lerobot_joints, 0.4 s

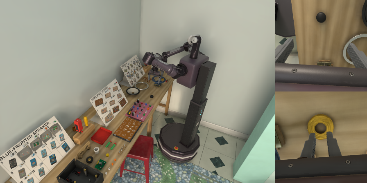R joints 100 33 -124 84 -62 11 -57, 540 -215 869, 0 0 -100, 31 -95 0, 22. L joints 132 46 -125 132 -69 18 -83, 364 179 1010, 0 0 -100, 96 28 0, 110. Torso joints 744. Base. Camera -634 1457 1964, 58 -59 -57, -70 -71 3
{"right_j1.pos": 99.9, "right_j2.pos": 32.9, "right_j3.pos": -124.0, "right_j4.pos": 83.5, "right_j5.pos": -62.1, "right_j6.pos": 11.2, "right_j7.pos": -57.1, "right_grip.pos": 20, "left_j1.pos": 131.7, "left_j2.pos": 45.7, "left_j3.pos": -125.3, "left_j4.pos": 132.0, "left_j5.pos": -68.9, "left_j6.pos": 18.2, "left_j7.pos": -83.1, "left_grip.pos": 100, "t1.pos": 744.1, "forward.pos": 0.0, "left.pos": 0.0, "turn_left.pos": 0.0}

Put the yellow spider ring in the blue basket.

{"right_j1.pos": 99.5, "right_j2.pos": 32.5, "right_j3.pos": -124.0, "right_j4.pos": 83.0, "right_j5.pos": -61.9, "right_j6.pos": 11.3, "right_j7.pos": -57.2, "right_grip.pos": 56, "left_j1.pos": 131.7, "left_j2.pos": 45.7, "left_j3.pos": -125.3, "left_j4.pos": 132.0, "left_j5.pos": -68.9, "left_j6.pos": 18.2, "left_j7.pos": -83.1, "left_grip.pos": 100, "t1.pos": 744.1, "forward.pos": 0.1, "left.pos": 0.0, "turn_left.pos": 0.0}
